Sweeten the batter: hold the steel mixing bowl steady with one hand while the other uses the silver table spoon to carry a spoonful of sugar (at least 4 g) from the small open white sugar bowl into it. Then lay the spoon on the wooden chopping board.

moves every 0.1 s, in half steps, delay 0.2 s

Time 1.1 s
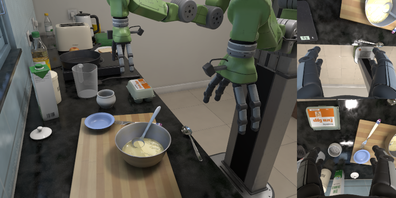C529 R475583479500600500534500406126t518426647i518574647m482574647r482426647e539536520 L552577378500600500466500594126t518574647i518426647m482426647r482574647e600541432

R501498503 L501498503
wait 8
R501498504 Lt500499500i500501500m500501500r500499500
R492496506502498507500t500506500i500494500m500494500r500506500 L501498503500504500500t500494500i500506500m500506500r500494500
R476492509508494515500t500512500i500489500m500489500r500511500 L502498501500510500500t500488500i500512500m500512500r500488500
R453482510516490528500t500511500i500489500m500489500r500511500 L503498499501520498500t500489500i500512500m500512500r500488500
R429470510522486541500t500509499i500489499m500489499r500510499 L504498495501528496500t500491500i500511500m500511500r500489500
R405452509527480557500t500506500i500489500m500489500r500511500 L503500492502538494500t500494500i500511500m500511500r500489500
R387432505532474569500t500505500i500489500m500489500r500511500 L501500490502546494500t500495500i500511500m500511500r500489500
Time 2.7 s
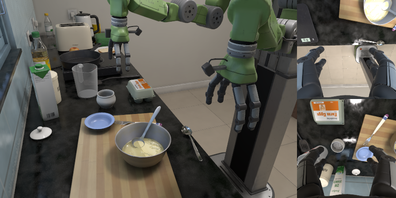C529 R469581480490599506537509407111t518437647i518563647m482563647r482437647e539536519 L552577377501600500473500596110t518563647i518437647m482437647r482563647e600541432

R382408495534470575500t500505500i500488500m500488500r500512500 L501500490502556494500t500495500i500511500m500511500r500489500
R387390484536466577500t500507500i500489498m500489498r500511498 L501496490502564494500t500493500i500511500m500511500r500489500
R398374471535464579500t500508500i500489493m500489493r500511493 L501496490503568492500t500492500i500511500m500511500r500489500
R413364459536464577500t500508500i500488487m500488487r500512488 L501496490503570492500t500491500i500512500m500512500r500488500
R428356445534462575500t500509498i500488486m500488486r500512486e501506484 L501494492503572492500t500491500i500512500m500512500r500488500
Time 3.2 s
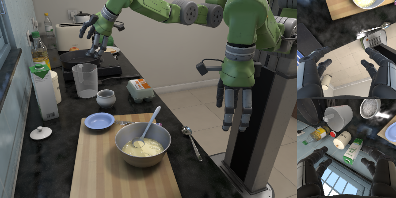C529 R440562480435573522538556426084t518446647i518546646m482546646r482453646e539538513 L553577374506600501518498598085t518554647i518453647m482453647r482547647e597539429

R444354433535458573500t500509494i500489490m500489490r500511490e501502490 L501494492501572492500t500491500i500511500m500511500r500489500
R461358426536456571500t500509491i500489496m500489496r500511495 L500494494499572491500t500492500i500505500m500505500r500495500
R478368419537454567500t500510488i500490499m500490499r500510499 L500492494498574493500t500490500i500504500m500504500r500496500
R495382412539452561500t500511490i500495500m500495500r500505500 L497490495498574493500t500499499i500503499m500503499r500497499
R509396408543452556500t500509493i500495500m500495500r500505500 L497490495498574493500t500491498i500516496m500516496r500484496
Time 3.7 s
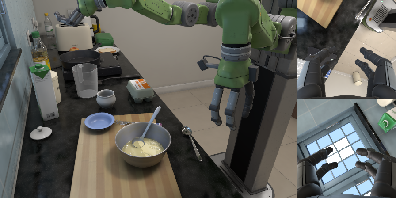C529 R421525465401514507510591459051t518461641i518528631m482528631r482472631e539539509 L553576371513599496573493568055t518540647i518469647m482469647r482531647e595538427

R523418404544450552500t500507497 L499490497498574493500t500497500i500501500m500501500r500499500
R532440403548448547500t500507499r500503500 L499490497498574493500t500496501
R542470404551448542500t500506500 L498488499498572493500t500498501
R552488408553450538500t500505500e494464511 L498488499498570493500e502510507
R555512421549454531500t500501499i500497499m500497499r500503499e490480505 L500490500497564495500e506508508
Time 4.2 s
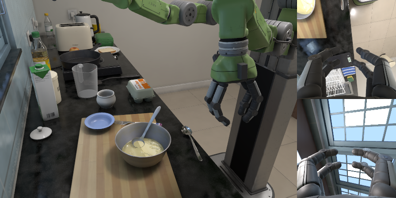C529 R422501441408476468478597490031t518474631i518520631m482520631r482479631e537537509 L552575369513598487598489515039t518531646i518476646m482476646r482524646e594542429

R562538413557450525500t500504497i500491496m500491496r500509496e488492504 L500490500495556496500e504510508
R569568413565450519500t500501500i500501500m500501500r500499500 L500490500495554496500
R579576425562450516500t500501501i500503501m500503501r500497501 L498488499497560497500
R595590428564448517500 L498488499497568495500e508514503
R613608432569446514500i500502501m500502501r500498501e502460488 L498486499495570496500e508514503
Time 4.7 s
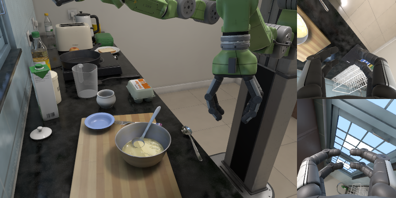C529 R437504416440481423449584519018t518481629i518515629m482515629r482485629e535531511 L551572367507597477588483456042t518530647i518471647m482471647r482529647e595546431

R626618443572446513500 L500486500492570497500e510516501
R635622454570446511500 L501486498494570498500e511514499
R645622464570446511500 L501486498494570498500
R654620475570446511500 L501486498494572498500
R663614486570446511500e514476471 L501488496494572500500e511506491
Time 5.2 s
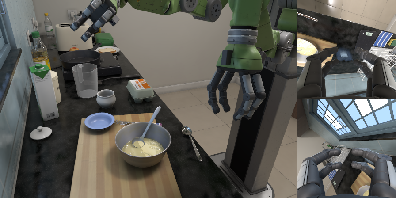C529 R462530400475524406430563534023t518480631i518520631m482520631r482480631e537523507 L550569366495596472551479417042t518530647i518471647m482471647r482529647e598550432

R667604498570444512500 L501486496496570501500
R671594510570444517500 L502486494495570503500
R669580524571444521500e559536435 L502488494495572503500e511492480
R661568536570444523500 L503488492495572503500
R644554548569446527500 L503488492497570503500
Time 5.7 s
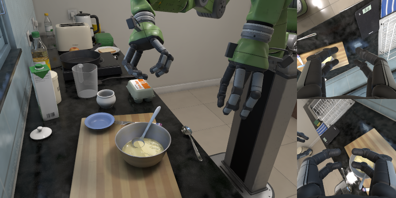C529 R506564396510579439408531524023t518480631i518520631m482520631r482480631e547518495 L549566364477595478486474404042t518530647i518471647m482471647r482529647e602551429

R622530551563450527500e545466464 L503486491497566503500e506474470
R597522551554458526500e566518454 L503490492499560504500e507468473
R570512544543468523500e535528471 L502490494499552504500e504470476
R546508534529478516500 L501494496499542504500
R524498523518486510500 L501492498499534502500
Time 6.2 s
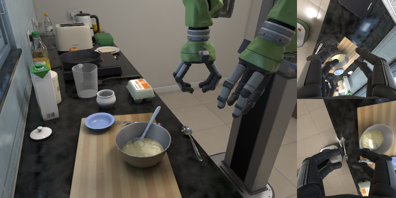C529 R537577406506599491400505495023t518480631i518520631m482520631r482480631e565522482 L549564362466594492438471427042t518530647i518471647m482471647r482529647e604545423

R514502515 L502496501499522502500
L502496501499512502500
hold
L501496503500502500500
hold
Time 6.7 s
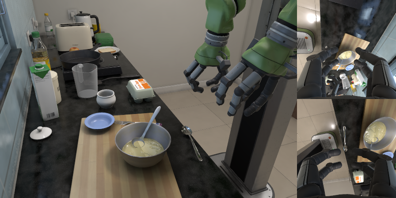C529 R544579412494599510402496481023t518480631i518520631m482520631r482480631e571524480 L549563361463593503419469450042t518530647i518471647m482471647r482529647e604542419

L503498503
hold
hold
R502496507 L503496505
R503496509 L504496508
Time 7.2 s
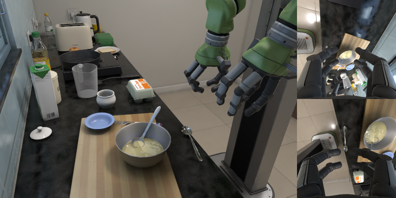C529 R545579412495599510402497481023t518480631i518520631m482520631r482480631e571523479 L549563361463593503419469451042t518530647i518471647m482471647r482529647e604541419

hold
hold
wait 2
R503500505 L501500503
R503506505e499508496 L501506503e499506497
R503518505e497518495 L501516503e499516497
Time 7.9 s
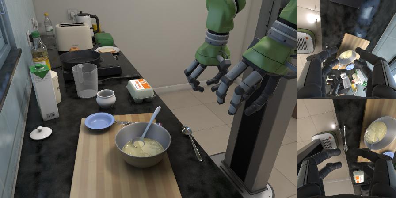C529 R545578412495599510402497481023t518480631i518520631m482520631r482480631e571524480 L549562361463593503419469451042t518530647i518471647m482471647r482529647e604541419

R502530507e497526495 L503530503e499528497
R503538505e499532497 L501538503e500536500
R501536504e499532497 L501536504e498536499
R503532505e499530497 L501530504e499534497
R501526504e499528497 L503528503e499532497
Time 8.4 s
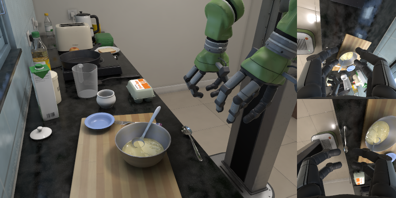C529 R545584413495599511402497481023t518480631i518520631m482520631r482480631e571529480 L549569361463593503419469451042t518530647i518471647m482471647r482529647e604546419

R503530505e499530497 L503530503e499532497
R503528505e499528497 L503528505e499532497
R503528505e499528497 L501526504e497530497
R503526505e499528497 L501526503e497530497
R501526504e499528497 L501526503e497530497
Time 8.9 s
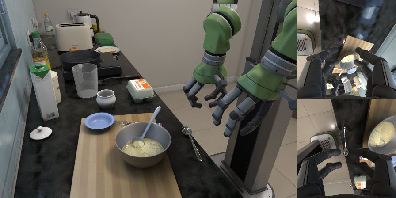C529 R545593412495599510402497481023t518480631i518520631m482520631r482480631e571538480 L549577361463593503419469451042t518530647i518471647m482471647r482529647e605555420

R501530504e499530497 L501530503e499532497
R503532505e499530497 L501530503e497534497
R503530505e499530497 L501530503e497534497
R503532505e499530497 L501530503e499534497
R501526504e499528497 L501526504e499530497
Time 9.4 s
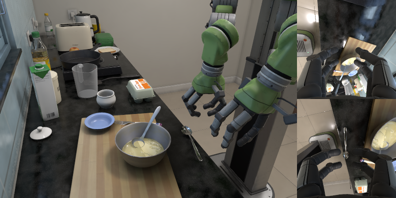C529 R545601413495599510402497481023t518480631i518520631m482520631r482480631e571546480 L549585361463593503419469451042t518530647i518471647m482471647r482529647e604563419

R501526504e499528497 L503526505e499530497
R501528504e499528497 L503528503e499532497
R503530505e499530497 L501530503e499532497
R503528505e499530496 L501528503e497530497
R503528505e499530496 L501528503e497530497
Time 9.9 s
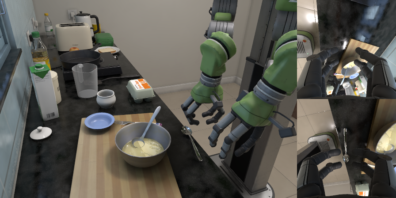C529 R545609413495599510402497481023t518480631i518520631m482520631r482480631e571554480 L549593361463593503419469451042t518530647i518471647m482471647r482529647e604571419

R503530505e499528496 L501528503e499532497
R503530503e499526497 L501528504e499532497
R501528503e499526497 L501526504e499530497
R501526504e499528497 L501528503e499530497
R501526504e497528497 L501526503e499528497
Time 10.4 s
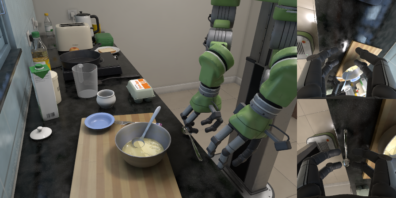C529 R545617413495599510402497481023t518480631i518520631m482520631r482480631e571562480 L549601361463593503419469451042t518530647i518471647m482471647r482529647e604579419

R503526505e499528496 L503526503e499528497
R503524505e499526497 L503524503e499528497
R503520505e499522497 L501520503e497524497
R501512504e497514495 L501510503e497516495
Re497506495 Le497508497
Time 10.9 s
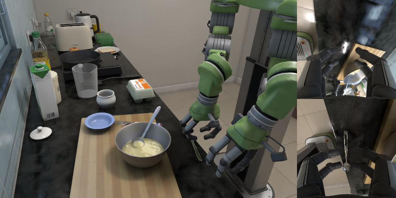C529 R545624413495599511402497481023t518480631i518520631m482520631r482480631e571569480 L549608361463593503419469451042t518530647i518471647m482471647r482529647e604586419

hold
hold
R503498505
Lt500498500i500501500m500501500r500499500
R503506505 L501500503t500494500i500505500m500505500r500495500
R503514505
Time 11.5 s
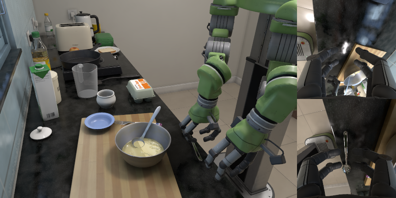C529 R545626413495599510402497481023t518480631i518520631m482520631r482480631e571571480 L549610361463593503419469451042t518530647i518471647m482471647r482529647e604588419

R501528504 L501500503t500495500i500505500m500505500r500495500
R501540504 L501500503t500497499i500505499m500505499r500495499
R500544506e499536497 Lt500499500i500501500m500501500r500499500
R500540506e498530499 Li500501500m500501500r500499500
R501528504e498518499
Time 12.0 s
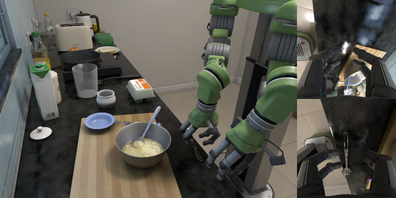C529 R545630413495599510402497481023t518480631i518520631m482520631r482480631e571575480 L549610361463593503419469451031t518523647i518476647m482476647r482524647e604589419

R501518504e499508497 Lt500499500
R503510505e501504498
R503502505500500500500e501498498
Re499498497
hold
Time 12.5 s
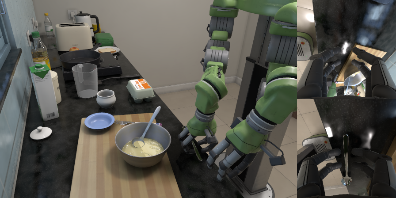C529 R545639413495599511402497481023t518480631i518520631m482520631r482480631e571580481 L549610361463593503419469451028t518522647i518478646m482478646r482522646e604589419

hold
R501500504 L501498504
R503502505498502499500
R502506507
R501510504
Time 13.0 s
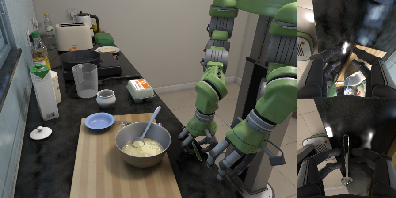C529 R545639413495599511402497481023t518480631i518520631m482520631r482480631e571580481 L549611361463593503419469451028t518522647i518478646m482478646r482522646e604589419

R501510504
R501510503
R503514505
R501498504
hold
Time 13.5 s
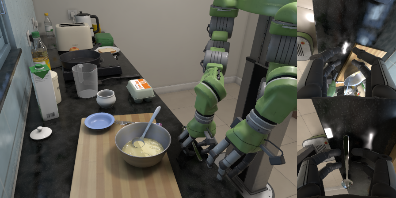C529 R545641413495599510402497482022t518481629i518519630m482520631r482480631e571582481 L549610361463593503419469451028t518522647i518478646m482478646r482522646e604589419

hold
R503498505
hold
Rt500499501
Rt500504501i500496500m500496500r500504500
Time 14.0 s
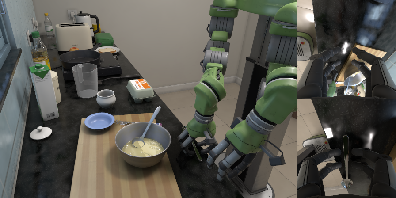C529 R545640413495599510402497482023t518481630i518520631m482520631r482480631e571581481 L549611361463593503419469451028t518522647i518478646m482478646r482522646e604589419

Rt500505500i500495500m500495500r500505500
Ri500495500m500495500r500505500
Rt500503500i500495500m500495500r500505500
Rt500502500i500495500m500495500r500505500
R503500505t500503500i500495500m500495500r500505500
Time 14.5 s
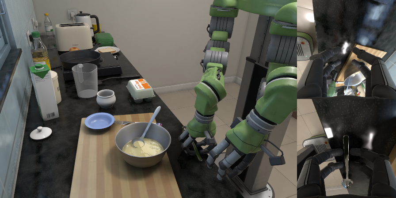C529 R545640413495599510402497482014t518485630i518516631m482515631r482485631e571581481 L549611361463593503419469451028t518522647i518478646m482478646r482522646e604589419

Rt500503500i500495500m500495500r500505500
Rt500503500i500499500m500497500r500501500
Rt500500499i500497498m500497498r500503498
R501502504t500502498i500494496m500494496r500506496
hold
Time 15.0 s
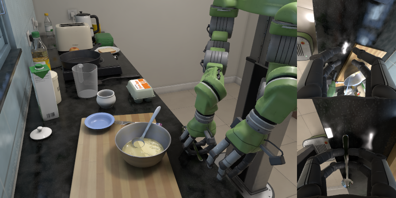C529 R545640413495599510402497482007t518488631i518511631m482510632r482489632e571582481 L549610361463593503419469451028t518522647i518478646m482478646r482522646e604589419

Ri500495498m500496498
Rt500502499m500496498r500505498
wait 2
R501498503
R501496504
R501490504
R500482506
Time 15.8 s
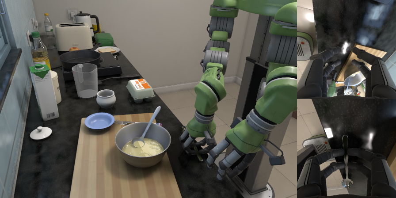C529 R545640413495599510402497482005t518488630i518510630m482509630r482490630e571581481 L549611361463593503419469451028t518522647i518478646m482478646r482522646e604589419

R497466508498496499500
R494452513498494499500 L500498506
R487434519496492499500 L495496515
R483422526494492498500 L486496529500498500500
R477412532492490497500 L473494550
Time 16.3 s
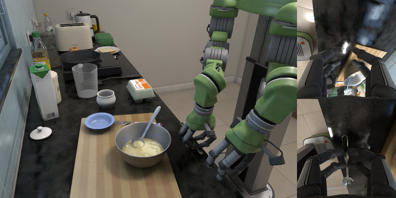C529 R544634414495599509402497480005t518488630i518509630m482509630r482491630e571579482 L549611361463593503419469451028t518522647i518478646m482478646r482522646e604589419

R471408537491488497500 L462494570500496500500
R465410543489488496500e479470533 L457492580500496500500
R460414546487488496500e475474538 L453492584500496500500
R455420548483490494500 L453494584500496500500
R451424551480492491500 L454494582500496500500
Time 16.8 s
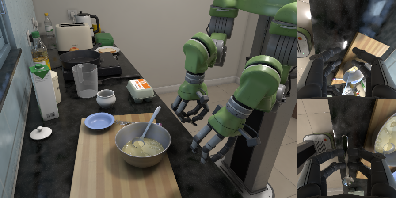C529 R536611423497600499405497470005t518488630i518509630m482509630r482491630e567572490 L540609376463593502420469449028t518522647i518478646m482478646r482522646e603591428

R448434556478492491500 L454494582500496500500
R443440559476492490500 L453494584502496501500
R438450562476494490500 L453494584502496501500
R436458561475496487500 L454494582500496500500
R434466560473496487500e453508552 L455498578500496500500
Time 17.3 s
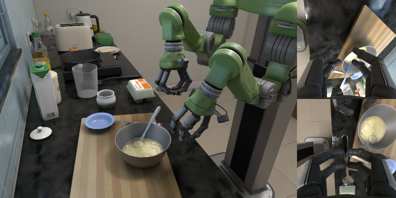C529 R522593436505598479407497463005t518488630i518509630m482509630r482491630e560567504 L528608398463593500422469445028t518522647i518478646m482478646r482522646e600593438

R431474562471496486500 L460502569500496500500
R429482563470496488500 L467518550500494500500
R427486562470498488500 L475530532500494500500
R426494560473500487500 L482540517502494501500
R424498559473500487500 L487540508501494503500
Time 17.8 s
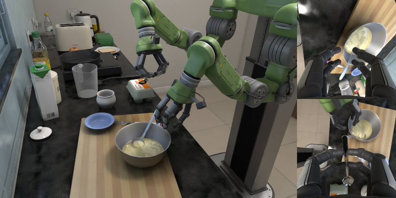C529 R505586451517588455408497461005t518488630i518509630m482509630r482491630e549568519 L517610414463593498425469442028t518522647i518478646m482478646r482522646e596596445

R422502557473498487500 L490538505499494502500
R420506556473498487500 L492530506500492500500
R419510553472500489500 L494520506
R420512551474500489500 L497512503500496500500
R422514546478500491500 L499506502
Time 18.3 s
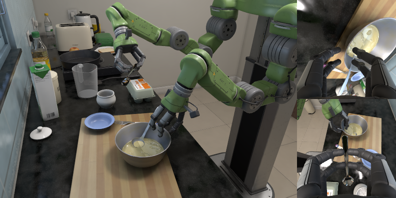C529 R484586465528571436408499460005t518488630i518509630m482509630r482491630e535570531 L514620416463593496429469437028t518522647i518478646m482478646r482522646e595603447

R424512540480500491500
R434512533484500492500
R447510527489500496500
R465506518492500497500
R480502508496500499500
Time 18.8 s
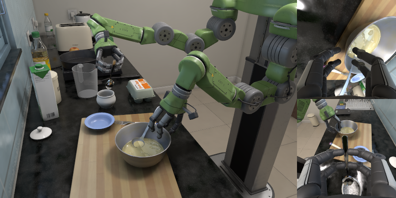C529 R466589475534556425409500459005t518488630i518509630m482509630r482491630e520566539 L513621416463593496429469436028t518522647i518478646m482478646r482522646e595604447

R492500504
hold
hold
hold
hold
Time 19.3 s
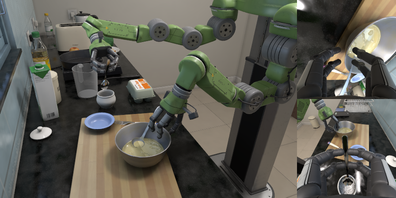C529 R460590477535553423409499459005t518488630i518509630m482509630r482491630e514562541 L513621416463593496429469436028t518522647i518478646m482478646r482522647e595604447

hold
R507498498 L503498499
R508498496
hold
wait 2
R505510504e499522502 L497500503500494500500t500496500i500504500m500504500r500496500e496498499
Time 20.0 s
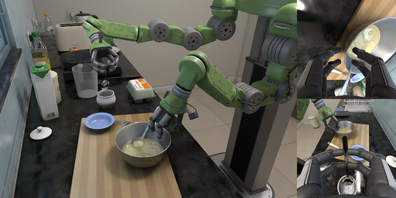C529 R460590476534553423409499459005t518488630i518509630m482509630r482491630e515563540 L513621416463593496429469436028t518522647i518478646m482478646r482522646e595604447

R507526504498502499500e498520499 L494500506500488500500t500495500i500505500m500505500r500495500e494500504
R507542504499506497500 L492498510500484500500t500495500i500505500m500505500r500495500e492502506
R507548504499508497500i500495497r500503499 L492498512499484502500t500499500i500502500m500502500r500498500
R509556505499506497500 L494500511499484502500t500497499i500504499m500504499r500496499
R507548504498504499500 L495498509500486500500t500498500i500502500m500502500r500498500
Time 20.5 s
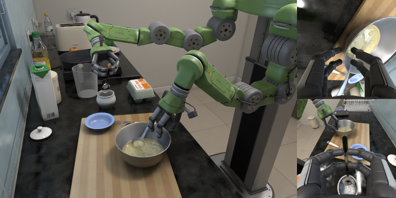C529 R460594477533552422408500461005t518488630i518509630m482509630r482491630e516567541 L512621417464593493434469432019t518517647i518482647m482482647r482518647e594604448

R506542502502502501500 L498498506500492500500t500497499i500504499m500504499r500496499
R504532499504502501500 Lt500498499i500503499m500503499r500497499
R504522499509500505500 L502500501t500500501i500500501m500500501r500500501
R502516501515500507500 Lt500501501i500499501m500499501r500501501
R500510500518498508500
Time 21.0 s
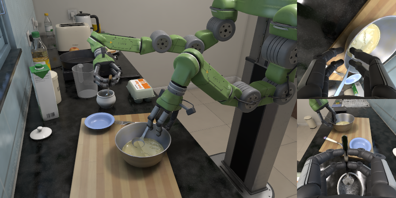C529 R461606477531552421407501464005t518488630i518509630m482509630r482491630e518577542 L510621419464593490441469426013t518514646i518486646m482486646r482514646e594604450

R500508500518498508500
R500498500515498507500
R500488500509500505500
R498478499498500499500
R498474499489502496500
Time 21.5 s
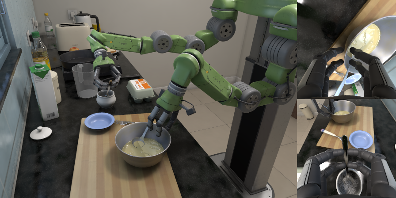C529 R460610478529564429407500463005t518488630i518509630m482509630r482491631e518575539 L510621419464593490441469426013t518515647i518485647m482485647r482515647e594604450

R496474501482502492500
R497482501478502491500
R500494500484502492500
R503510499
R505518497
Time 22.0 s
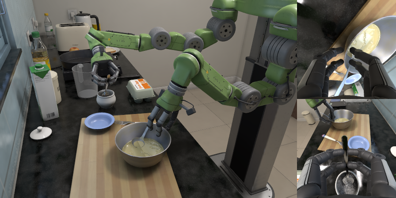C529 R459605477530558424407500464005t518488630i518509630m482509630r482491631e516572541 L510621419464593490441469426013t518515647i518485647m482485647r482515647e594604450

R507520498503500503500
R506516500511498506500
R506512502518498508500
R506506502518498508500
R508502503516498508500
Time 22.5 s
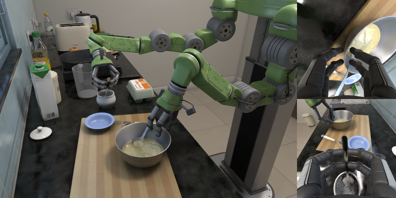C529 R459608476530555422407500464005t518488630i518509630m482509630r482491630e516575540 L510621419464593490441469426013t518515647i518485647m482485647r482515647e594604450

R507490504
R507480504502500501500
R505472504489502496500
R505472504480502491500
R503482503480502491500
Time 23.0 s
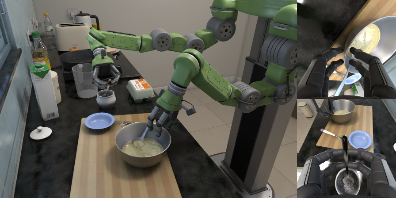C529 R460609477528565430407500463005t518488630i518509630m482509630r482491631e518573539 L510621419464593490441469426013t518515647i518485647m482485647r482515647e594604450

R503492503484502492500
R504504499
R505514497496500499500
R506518494502498501500
R508518494508498503500
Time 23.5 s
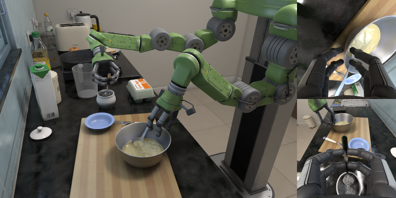C529 R460605478530553421407501465005t518488630i518509630m482509630r482491631e517574542 L510621419464593490441469426013t518515647i518485647m482485647r482515647e594604450

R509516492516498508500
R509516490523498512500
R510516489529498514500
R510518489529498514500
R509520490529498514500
